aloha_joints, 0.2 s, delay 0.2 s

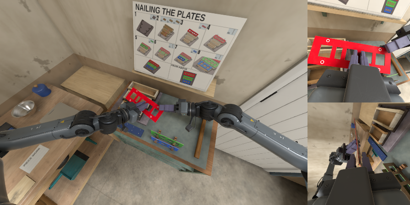R joints 72 50 -85 108 -20 22 137, 492 2 259, 7 96 -28, 32 -29 -90, 22. L joints 68 63 -86 132 -14 -36 90, 508 99 243, 73 -53 -42, -56 -82 7, 10. Torso joints 389. Base. Head 8 58. Camera 228 10 728, 53 7 -85, 14 -99 0
[1.191, 1.105, -1.498, 2.311, -0.238, -0.623, 1.572, 0.11, 1.252, 0.870, -1.478, 1.889, -0.341, 0.387, 2.397, 0.23, 0.389, 0.000, 0.000, 0.000, 0.139, 1.011]

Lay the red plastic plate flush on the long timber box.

[1.191, 1.103, -1.498, 2.311, -0.237, -0.624, 1.572, 0.00, 1.257, 0.920, -1.466, 1.907, -0.359, 0.419, 2.400, 0.23, 0.389, 0.000, 0.000, 0.000, 0.139, 1.012]
